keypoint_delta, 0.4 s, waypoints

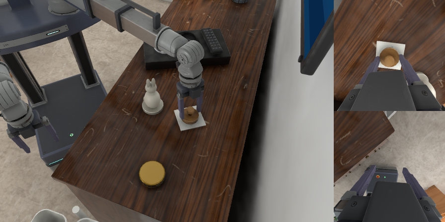R -407 709 408, 0 100 0, -89 0 -45, 80. L 81 707 534, 6 99 -12, -89 0 -45, 57. Camera 747, 0 80 61, 100 0 0

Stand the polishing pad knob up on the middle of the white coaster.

R500500500 L501500500479500489519500509
